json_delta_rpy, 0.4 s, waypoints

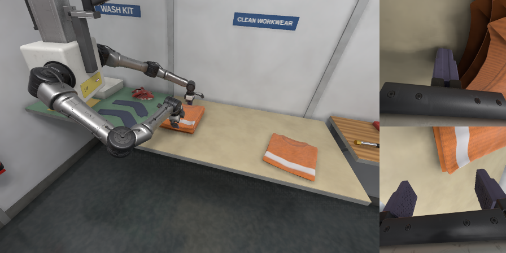R 543 16 971, 13 56 -82, 18 80 57, 94. L 605 480 818, 0 -2 -100, -24 -97 2, 0. Base. Camera 614 -907 1555, 0 82 -57, 100 3 5

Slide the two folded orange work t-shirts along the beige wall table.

{"right": {"position": {"x": 0.2, "y": 0.0, "z": 0.0}}, "left": {"position": {"x": 0.0, "y": -0.2, "z": 0.1}, "rotation": {"roll": -0.1, "pitch": 0.0, "yaw": 0.0}}, "base": {"forward": 0.2, "left": -2.7, "turn_left": 0.0}}
